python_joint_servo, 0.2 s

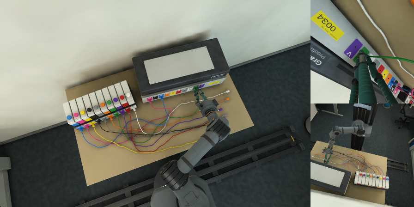R joints -17 82 79 86 -50 -68 124, 636 -317 71, 90 -6 -44, -44 2 -90, 27. Torso joints 819. Base. Camera 315 97 1303, 26 -8 -96, -32 -95 -1
arm.servo_j([-0.295, 1.430, 1.378, 1.508, -0.877, -1.183, 2.156])
arm.gripper.move(0.027)
torso.move(0.819)
base.move(0.000, 0.000, 0.000)

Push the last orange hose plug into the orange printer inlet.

arm.servo_j([-0.319, 1.469, 1.350, 1.554, -0.860, -1.191, 2.139])
